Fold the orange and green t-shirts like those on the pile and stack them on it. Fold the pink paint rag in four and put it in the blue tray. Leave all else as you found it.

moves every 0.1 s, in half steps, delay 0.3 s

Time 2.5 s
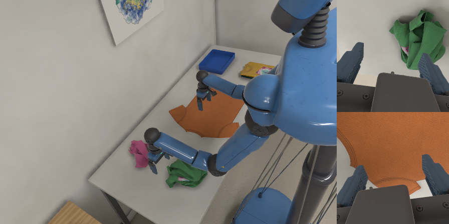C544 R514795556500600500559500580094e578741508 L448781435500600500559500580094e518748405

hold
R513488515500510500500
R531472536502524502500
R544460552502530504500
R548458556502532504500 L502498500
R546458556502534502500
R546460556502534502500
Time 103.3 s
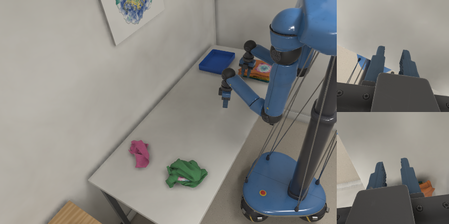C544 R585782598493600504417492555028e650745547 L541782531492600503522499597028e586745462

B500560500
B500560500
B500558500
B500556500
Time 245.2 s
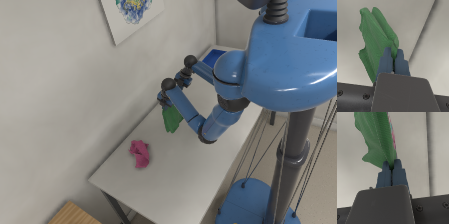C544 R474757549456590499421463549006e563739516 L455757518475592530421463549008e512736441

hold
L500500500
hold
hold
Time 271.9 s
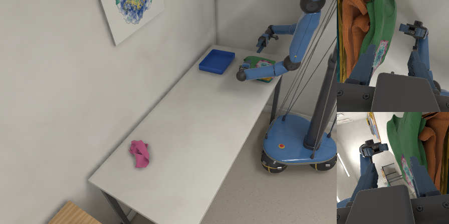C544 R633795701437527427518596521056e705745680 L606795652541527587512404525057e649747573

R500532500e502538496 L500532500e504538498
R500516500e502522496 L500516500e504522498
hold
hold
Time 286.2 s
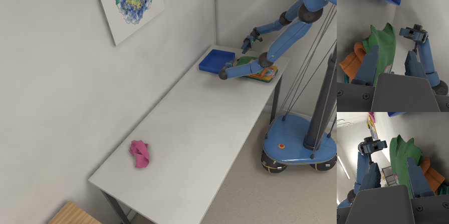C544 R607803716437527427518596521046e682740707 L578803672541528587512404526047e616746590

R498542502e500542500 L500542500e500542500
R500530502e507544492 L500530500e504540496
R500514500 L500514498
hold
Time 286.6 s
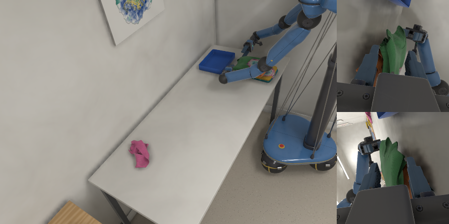C544 R607813716437527427518596521046e682749707 L578813672541528587512404525047e616756590

hold
R502500498
hold
R498500500 L502500502
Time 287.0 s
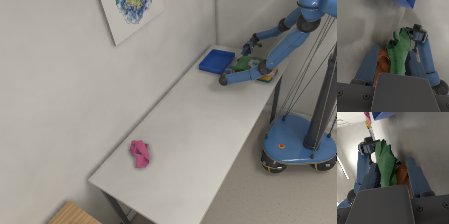C544 R607815716437527427518596521046e682751707 L578815672541528587512404525047e616758590

R490500493 L505500514
R483498485 L510500529502500500500
R479498480500502498500 L514500533
R479498480 L516500531
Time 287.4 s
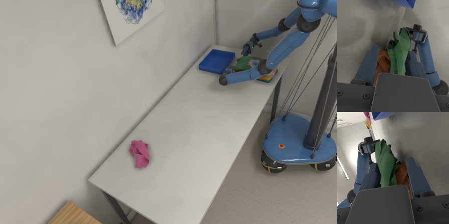C544 R606815716437527427518596521046e681751707 L579815673541528587512404526047e616758591

R484498477 L516498529
R486498475 L516498525
R490500477 L515498519
R495498482 L513498513
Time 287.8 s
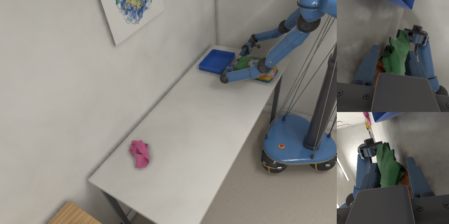C544 R602815711437528428519596521046e681754702 L582815680541527587512404525047e617757594

R505496486 L512498505
R511496489 L510498497
R511498493 L508498495
hold
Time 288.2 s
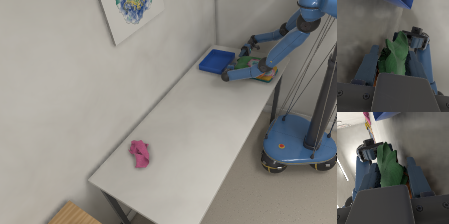C544 R601814707437528428519596521046e683757698 L585815683541527587512404525047e619758595

L500500500
hold
hold
hold
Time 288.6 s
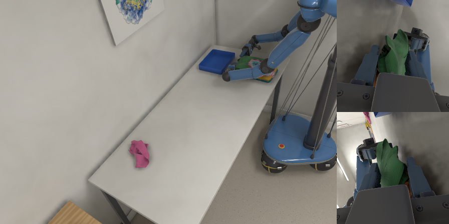C544 R602814706437528428519596521046e685759696 L586814683541527587512404525047e620759594

hold
hold
hold
R500500500500500500490 L500500500500500500460
R500500500500500500490 L500500500500500500460
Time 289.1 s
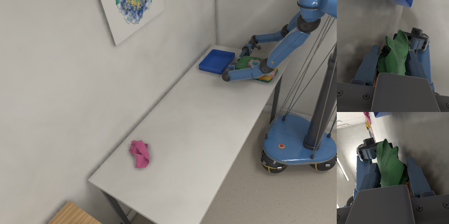C544 R602814706437528428519596521046e685758696 L586814683541527587512404525047e620759594

R500498500500500500490 L500498500500500500460
hold
L502500498500500500460
R500500500500500500490
R500500500500500500490 L500500500
R500500500500500500490
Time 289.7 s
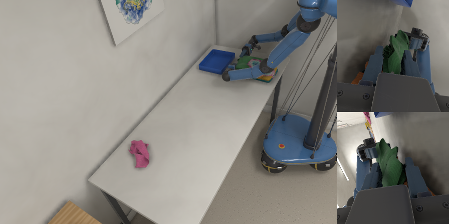C544 R602814706437528428519596521036e685758696 L585814683541527587512404525019e620759594

R500500498500500500490
R500500500500500500490
hold
R500498500502500500490
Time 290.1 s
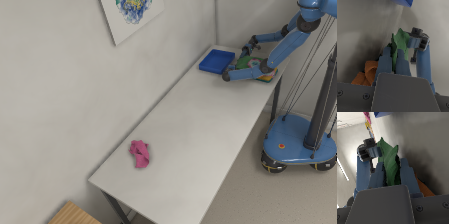C544 R602814706437528428519596521026e685758696 L586815683541527587512404525010e620759594

R500498498500500500492
R502500498500500500492
R500500500500500500492
hold
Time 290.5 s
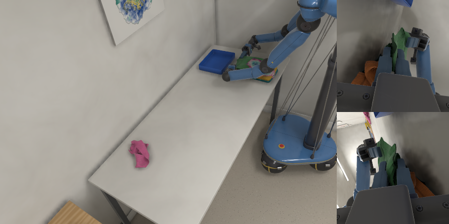C544 R602814706437528428519596521017e685759696 L586815683541527587512404525010e620759594

R500498500500500500495
R502500500500500500495
hold
R500498500
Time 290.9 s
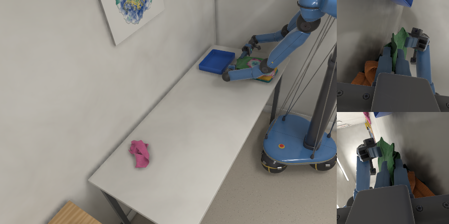C544 R602814706437528428519596521009e685759696 L586814683541527587512404525010e620759594

hold
hold
R500500500
hold
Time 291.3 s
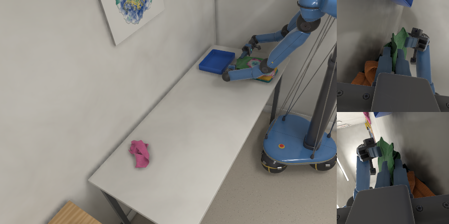C544 R602814706437528428519596521009e685759696 L586815683541527587512404525010e620759594

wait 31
R502484500504500506500 L502484498504500504500
R502470498507500511500 L502468498505500508500
R504464496507500511500 L502462498507500511500
R504462496507498511500 L504462498509500513500
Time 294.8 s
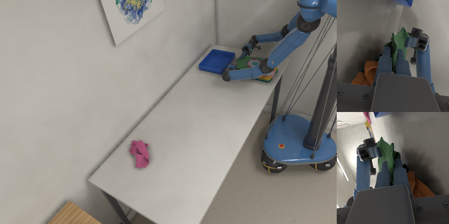C544 R602813706436528428517596522009e686759695 L586813683540527587513404524010e622760593

R504464498507498513500 L504464496509500513500
R504466496505500512500 L504464496507500511500
R506466496505500512500 L506464496507500511500
R508466495507500513500 L508464497509500511500
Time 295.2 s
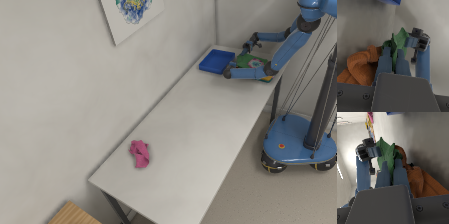C544 R603805706434527430509596528009e690763690 L586805682538526589522404519010e628763589

R508464495507500511500 L508466495509500511500
R506468494505500510500 L506468494507500511500
R504480496 L504478496
hold
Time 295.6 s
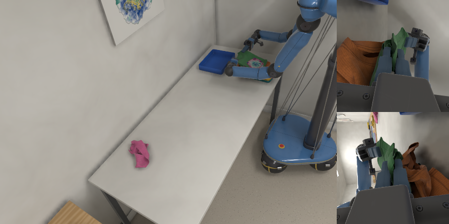C544 R604797705432525431501594533009e695765686 L588797681535524590530405513010e633766586

hold
hold
R500498500502500502500
R500498500
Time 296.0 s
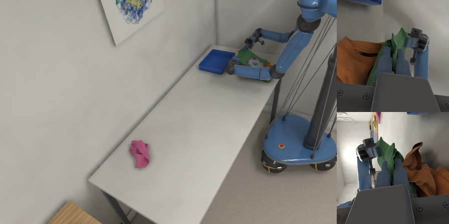C544 R605795704431524431499594534009e696766684 L588795681535523591532406512010e634766585

R500498500500500500500
hold
R500500500
hold
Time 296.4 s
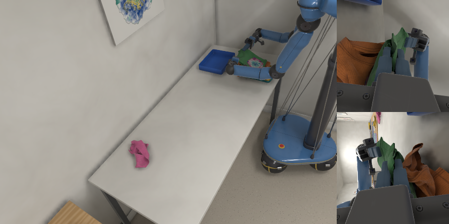C544 R605795704431524432498594534009e696766685 L588795681535523591532406512010e634766585

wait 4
R500512500493500489500 L500512500495502492500
R500524500488500479500 L500524500487502481500
R500528500486500477500 L498528500486500477500
R500526500486500479500 L498526500486500477500
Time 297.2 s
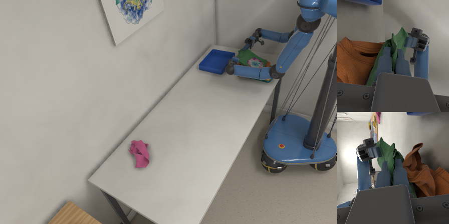C544 R605795705431524431499594534009e695765685 L588795681535523591531406512010e633766586

R500514500491500485500 L500516500491500485500
L500504500496500496500
hold
hold
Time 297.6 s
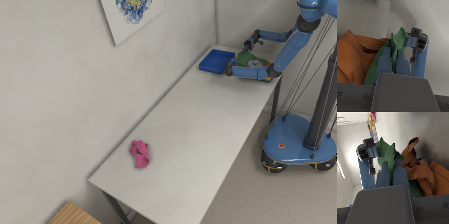C544 R604801705435527429515596523009e692764688 L588801681540526588515404522010e630764588

R500500500500500500512
hold
hold
hold
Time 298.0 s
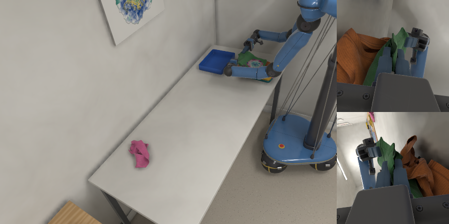C544 R605801704436528429516596523009e692764688 L588801681540527588515404523010e630764588

hold
hold
hold
hold
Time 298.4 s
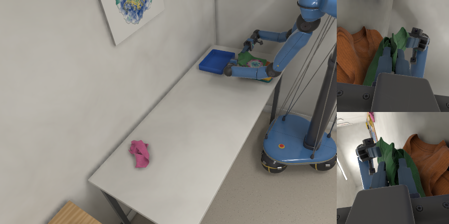C544 R604801705436528429516596523021e692764688 L588801681540527588515404523010e630764588

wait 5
R502500500500500500490
R502500500500500500490
R500498500500500500490
hold
R500500500500500500494
